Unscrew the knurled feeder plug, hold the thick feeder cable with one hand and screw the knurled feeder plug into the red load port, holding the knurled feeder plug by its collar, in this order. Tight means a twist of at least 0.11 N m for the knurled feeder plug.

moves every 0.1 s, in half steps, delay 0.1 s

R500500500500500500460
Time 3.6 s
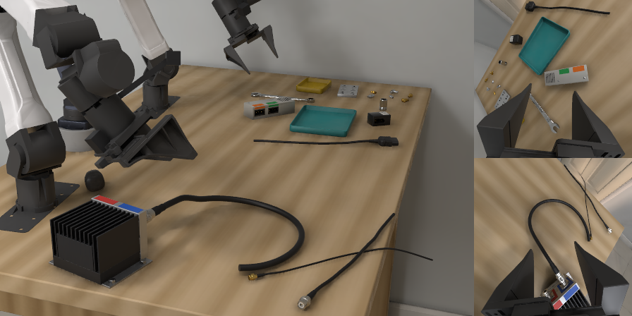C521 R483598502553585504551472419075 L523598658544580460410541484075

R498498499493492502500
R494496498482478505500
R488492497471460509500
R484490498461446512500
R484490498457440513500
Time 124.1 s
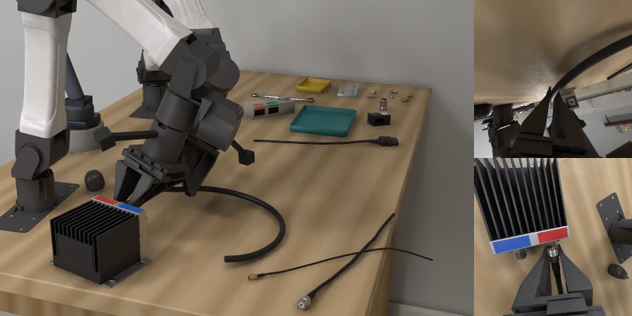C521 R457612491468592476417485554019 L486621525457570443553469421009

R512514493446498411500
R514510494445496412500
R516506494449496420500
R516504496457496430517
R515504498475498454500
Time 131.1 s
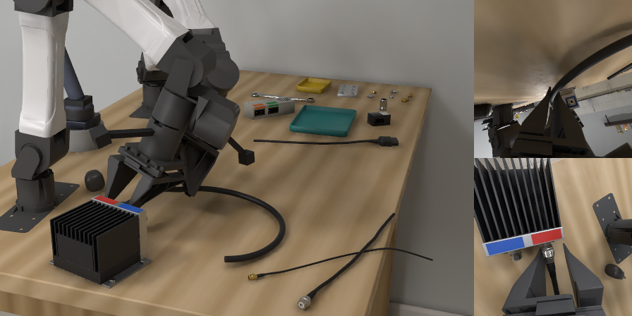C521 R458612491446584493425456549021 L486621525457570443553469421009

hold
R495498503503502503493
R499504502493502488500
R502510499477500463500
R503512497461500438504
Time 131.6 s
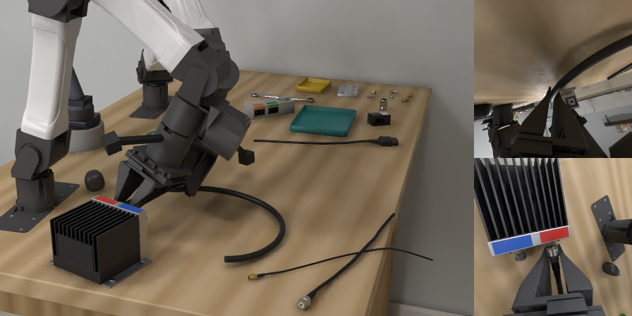C521 R457612491458589485420471552019 L486621525457570443553469421009

R508514494451500422500
R510512492445498414500
R510508492443498412500
R512506493448498417500
R512502493452498427500
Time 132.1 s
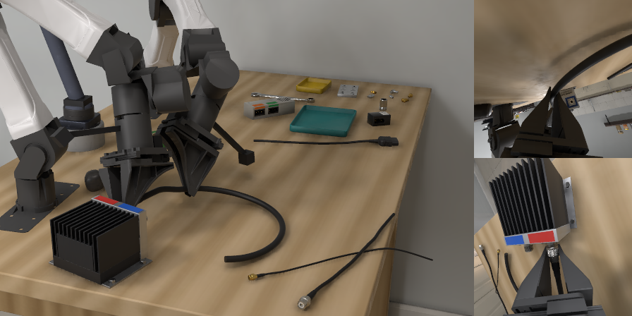C521 R458613490515582445424545546019 L486621525457570443553469421009

R511502497465498445517
R509502498482498466500
hold
hold
R496502501508502515500
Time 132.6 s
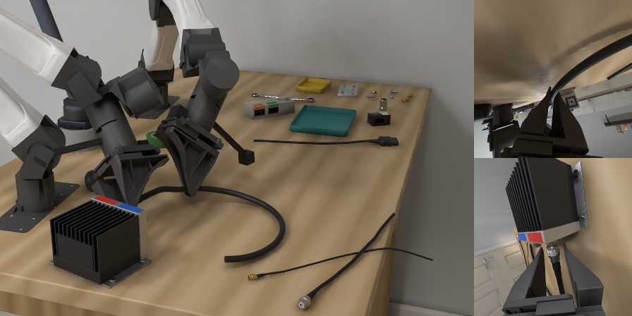C521 R460613489535566434438569537036 L486621525457570443553469421009

R489506501524502540500
R493504504541504561500
R494502507552504574500
R494500509556502582500
R492498508558502584500
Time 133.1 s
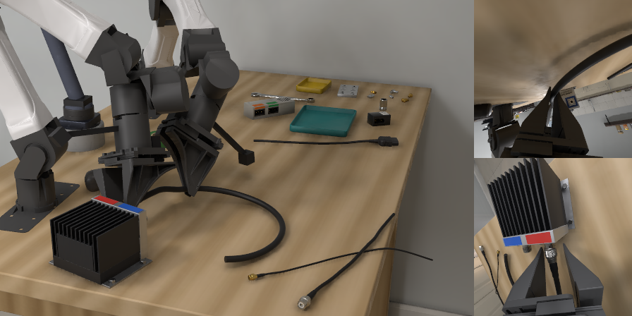C521 R458613491485593466416506554036 L486621525457570443553469421009

R494496507555502581500
R497494503549502571500
R499496502535502553479
R502498499520502526500
hold
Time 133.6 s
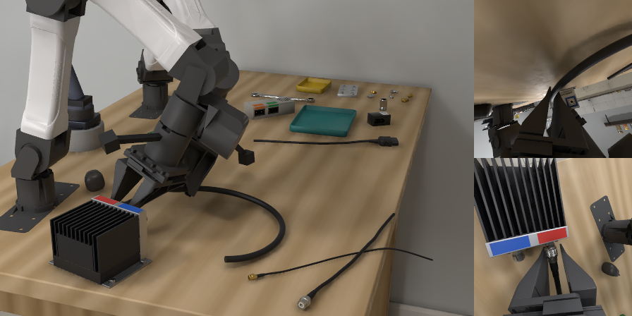C521 R457611491445583494426454549019 L486621525457570443553469421009

R495500503501500502493
R500504500491500487500
R502510499477500463500
R505512497461500438504
R508512494451500422500
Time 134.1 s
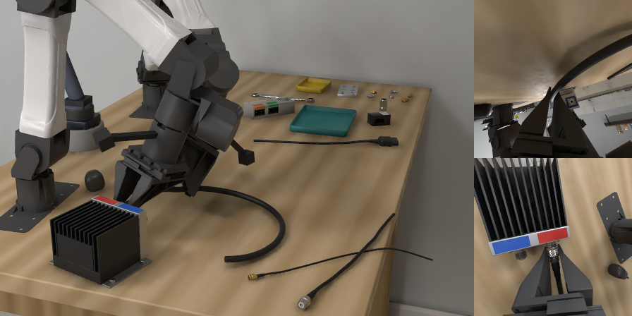C521 R457612491463591481418479553019 L486621525457570443553469421009

R510512492446498417500
R510508492443498412500
R510506492446498417500
R510502492450498424500
R510500494463498444517
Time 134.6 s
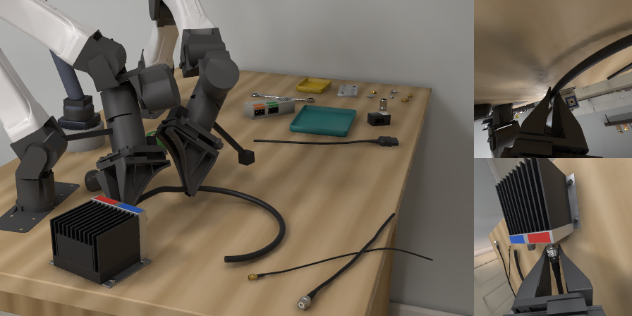C521 R459613489528572437432561540030 L486621525457570443553469421009

R509502498482498468500
hold
hold
R494502500509502513500
R489506501525504538500
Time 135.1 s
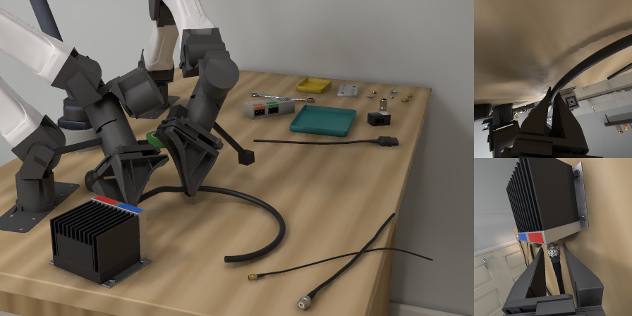C521 R460613489534568435437567538036 L486621525457570443553469421009

R490504506541504561500
R494500507552504574500
R494500509556502582500
R492498506559502587500
R492496506556502584500
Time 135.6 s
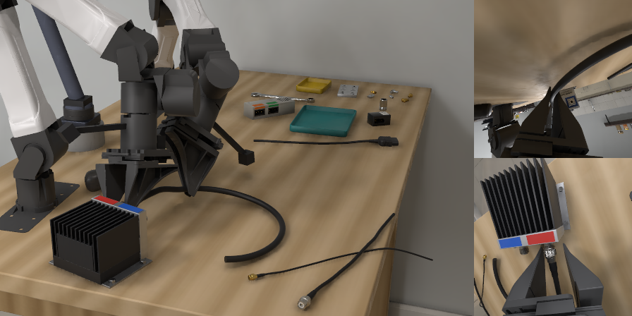C521 R457612491478593471416497555036 L486621525457570443553469421009

R495494503548502573500
R499496502536502551479
R502500499520502526500
hold
R495498503501500502493
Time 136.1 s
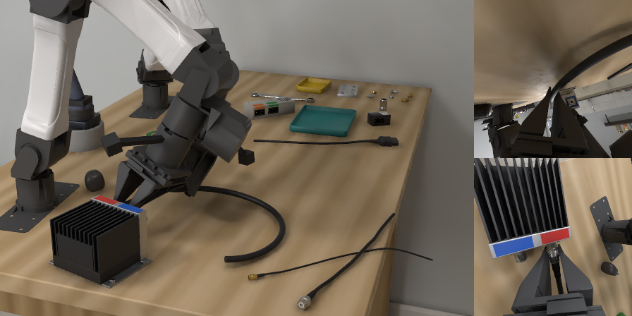C521 R457611491444583494426454549019 L486621525457570443553469421009

R499504502491500487500
R502510501477500463500
R504512499461500438500
R507514496451500422500
R510512494448498417500
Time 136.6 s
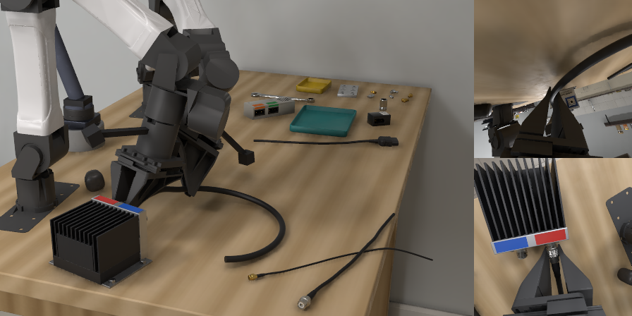C521 R457612491476593472416495554019 L486621525457570443553469421009

R512508493445498412500
R512504493446498417500
R512502493450498424500
R511500497464498442500
R511500499482498466500
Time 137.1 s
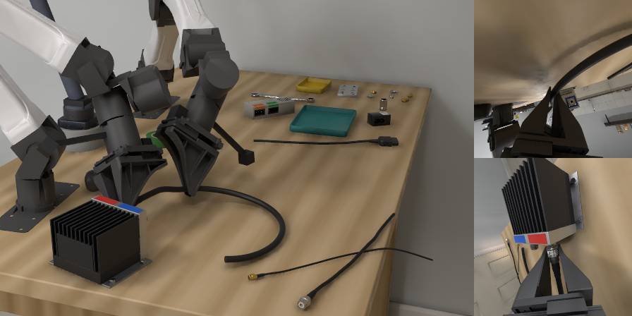C521 R458613489530570435433564538019 L486621525457570443553469421009

hold
hold
R504502501
R500502500501500498517
R498504499
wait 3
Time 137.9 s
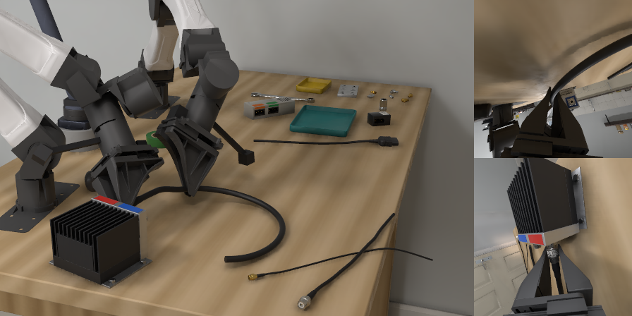C521 R460613489535566434437569536035 L486621525457570443553469421009

hold
R498504499503502503500
R499506504516502523500
R500504506533502546500
R502498509547504563500
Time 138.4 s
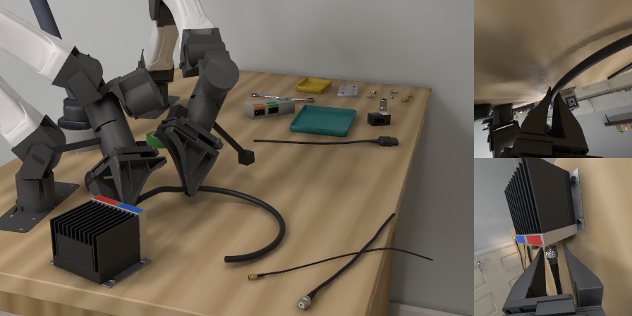C521 R459613489522578441428554544036 L486621525457570443553469421009

R496500507554504575500
R492500508558502584500
R492498508556502584500
R495496505550502574500
R498496501543502564479
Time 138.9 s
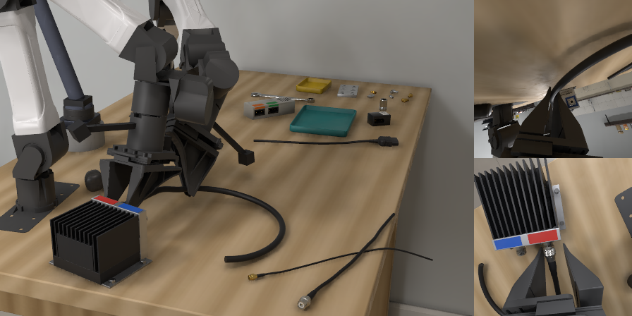C521 R457612492461590483419475553036 L486621525457570443553469421009

R500498500527502538500
hold
R493500504505502505493
R498504501501502498500
R502508501486500475500
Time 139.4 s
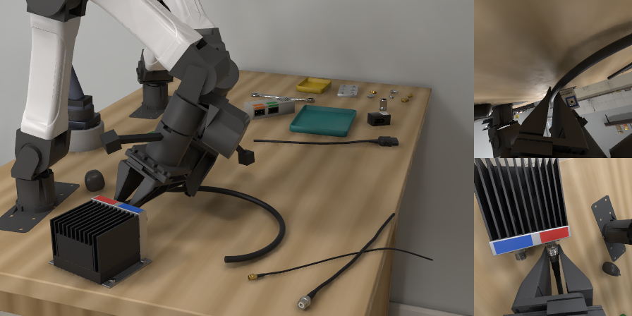C521 R457611491446584492425457550019 L486621525457570443553469421009

R504512499470500450500
R507514496457500430500
R510514494451500422500
R514512494447498415500
R515508492445498414500
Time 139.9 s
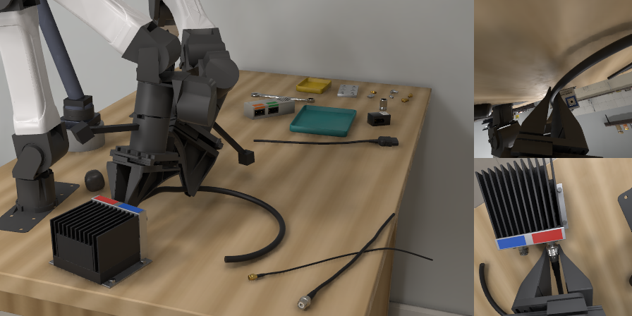C521 R458612490497591458417521552019 L486621525457570443553469421009

R516506494449498420500
R516504496457498430517
R515502498474498451500
hold
hold
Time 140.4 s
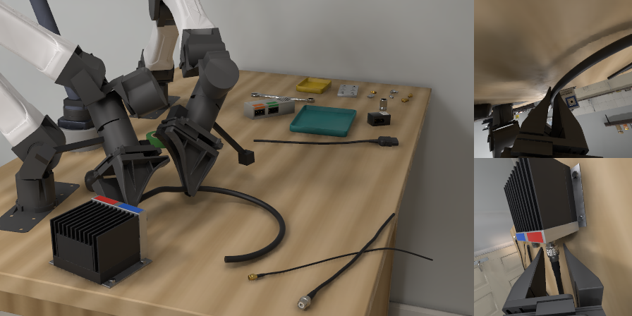C521 R460613489534567434437569537036 L486621525457570443553469421009

R498502499501502502500
R492504500515502527500
R491504504532502550500
R492502506548504567500
R492502508554502577500
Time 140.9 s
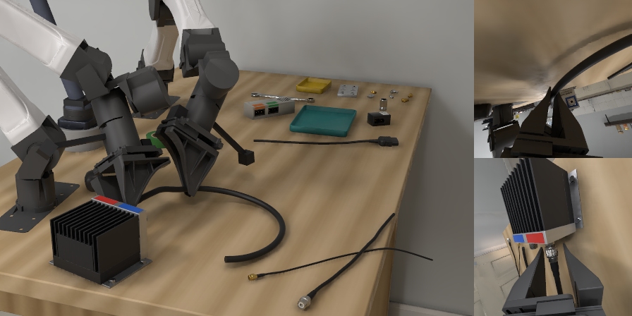C521 R459613490513584448423542549036 L486621525457570443553469421009

R490500508558502584500
R492498506556502584500
R495496505550502574500
R497496503543502564479
R500498500526502540500
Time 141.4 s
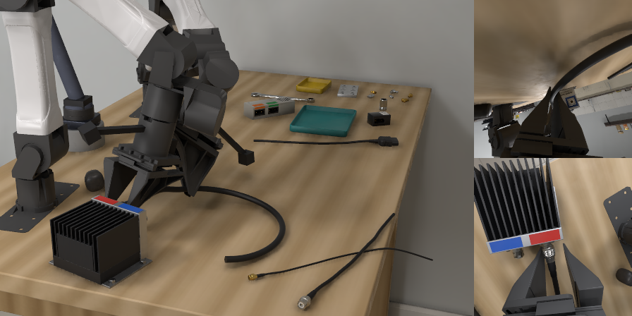C521 R457612492456589486421469552036 L486621525457570443553469421009

hold
R495500505505502505493
R499504504501502498500
R502508501486500475500
R502512499470500450504
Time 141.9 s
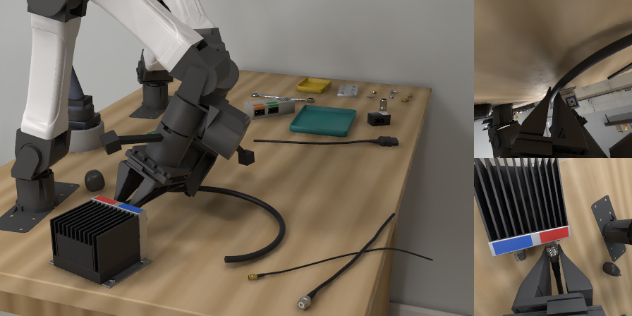C521 R457611491447585491424458550019 L486621525457570443553469421009

R505514495457500430500
R508512494449500420500
R512510493447498415500
R513506491447498415500
R514504494449496420500
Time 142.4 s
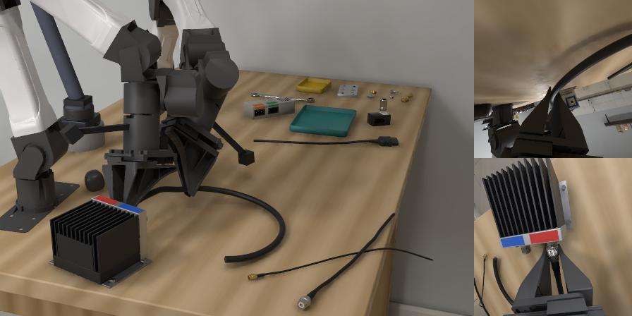C521 R458613490510586449421538549019 L486621525457570443553469421009

R516502494456496432517
R515500498473498455500
hold
hold
R496502499503500503500
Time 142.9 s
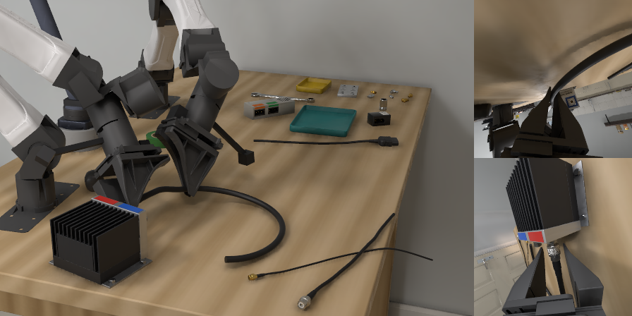C521 R461613489536566434439570536036 L486621525457570443553469421009

R491506502518502526500
R489504503534502551500
R492500506548504569500
R492500508555502579500
R492500508559502587500
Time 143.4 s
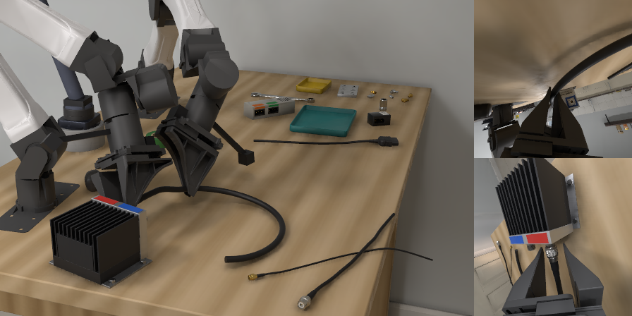C521 R459613490506588452421533551036 L486621525457570443553469421009

R492498506557502586500
R495494505553502579500
R497494503543502564464
R499498502525502538500
R499500502512502518500
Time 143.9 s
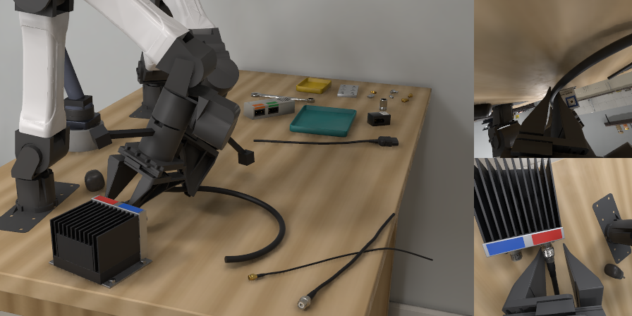C521 R458612491448585492424459550021 L486621525457570443553469421009

hold
R497502503501502498500
R500508500486500475500
R502512499470500450500
R505516497455500428500
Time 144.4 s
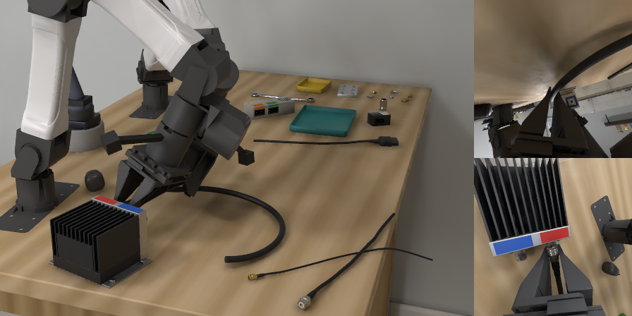C521 R457611491458589484420471552019 L486621525457570443553469421009

R510516494448500417500
R512514493445498412500
R514510494443498412500
R516506494447498419500
R516504494457498428500
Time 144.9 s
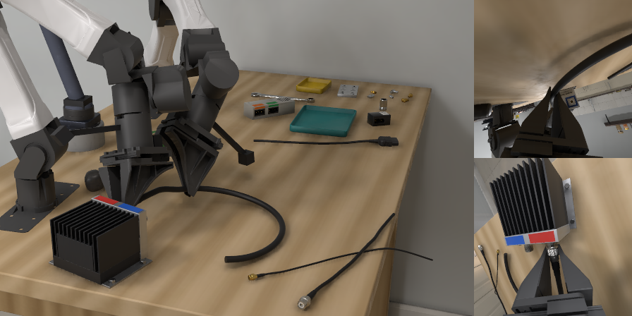C521 R458613490514582445423544546019 L486621525457570443553469421009

R515500498474498451500
hold
hold
R506500502500500492517
hold
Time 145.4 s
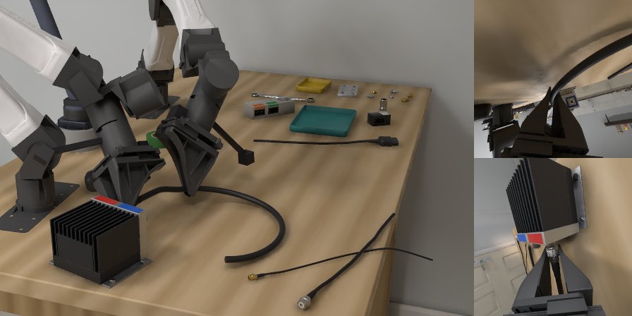C521 R460613489534567434437568536019 L486621525457570443553469421009

hold
hold
R500500500503502503500
R498502501519504528500
R495502505541504557500
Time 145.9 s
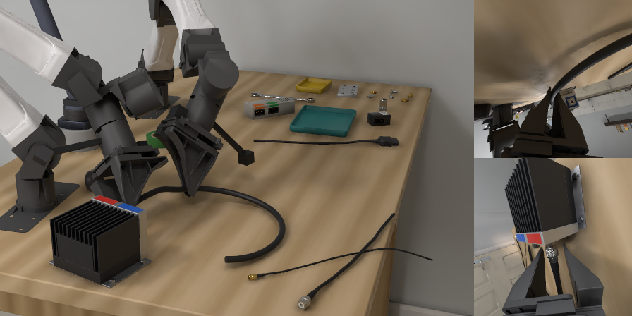C521 R459613489529572437432562540036 L486621525457570443553469421009

R492498506557504580500
R490500508565504595500
R491500510563504594500
R494498509555502581464
R495500503534502549500
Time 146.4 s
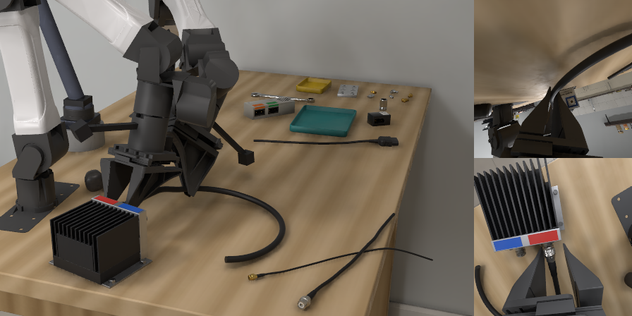C521 R458612491467592479417482554025 L486621525457570443553469421009

hold
R490502506506502508500
R495506505500502500500
R499510502485500471500
R507516498465500439500
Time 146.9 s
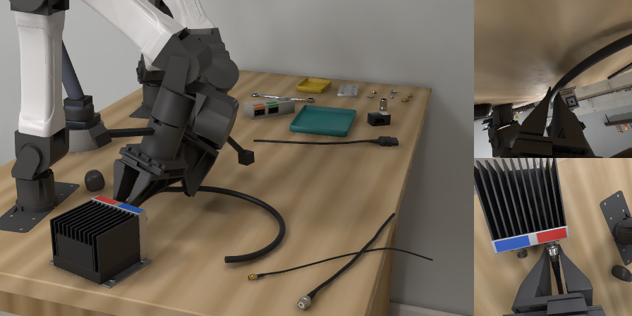C521 R457611491462591481418478553019 L486621525457570443553469421009

R510516494447498413500
R513512491437496404500
R515504492438496406500
R514498494446498417500
R511496497467500445500
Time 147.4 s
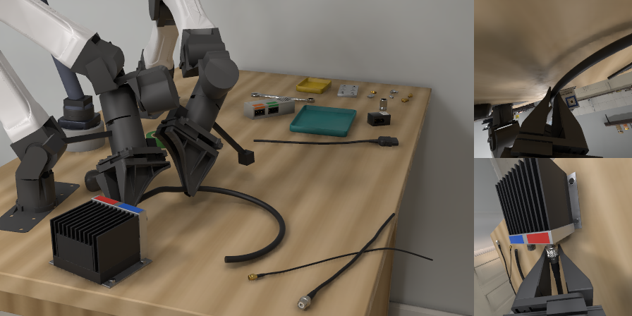C521 R459613489526574438430559540019 L486621525457570443553469421009

R510498501486500469500
hold
hold
R501498502501502496519 L496502505502500501529
hold
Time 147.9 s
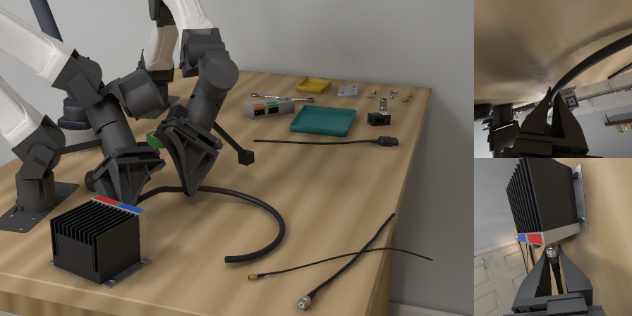C521 R460613489535566433438570536023 L486621525457570443553469421023

hold
R499500502501500498500
R499496504 L500496506
R496486514502500501500 L507486512
R491470525503500505500 L513476520
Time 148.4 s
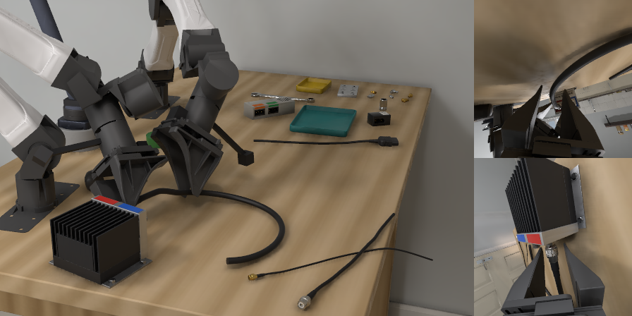C521 R459612490535566434438569537038 L487621526457571444553470421038

R490450537506502508500 L523462529
R490434543509502513500 L528450535
R493428542513502520500 L529442537
R496432538516502523500 L527442538499502502500
R498446531516502519500 L526442542
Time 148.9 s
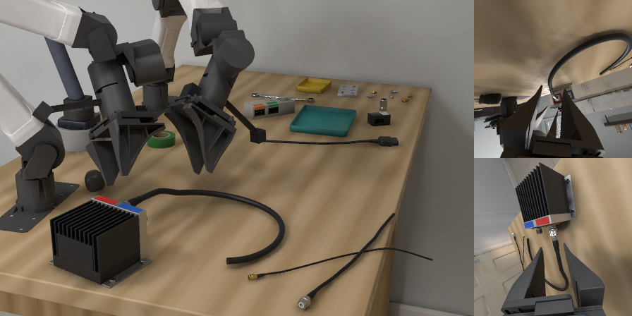C521 R457597499525576440429556542038 L493610534457571444553470421038

R498462522511502513500 L526444540
R499480512507502506500 L520452532
L513462520
L508474510
hold
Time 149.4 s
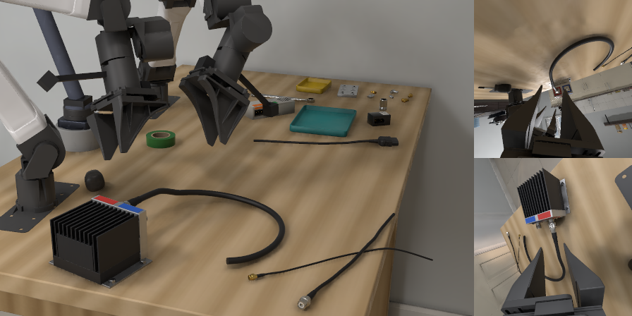C521 R457592502519580444426550546038 L497602541456571445553471420038

hold
hold
hold
hold
hold
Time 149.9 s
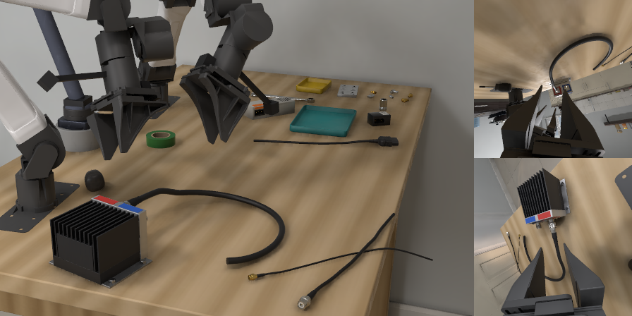C521 R457592502519580444426550546038 L497602541456571445553471420038

hold
hold
hold
hold
hold
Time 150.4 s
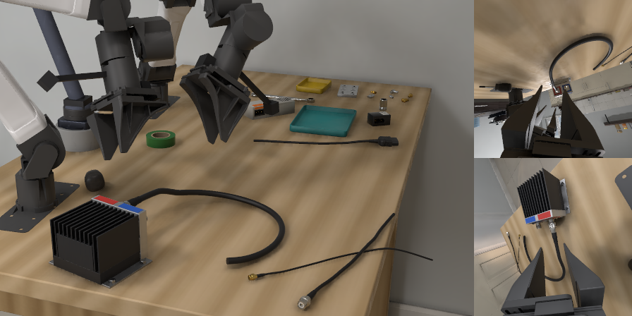C521 R457592502519580444426550546038 L497602541456571445553471420038

done
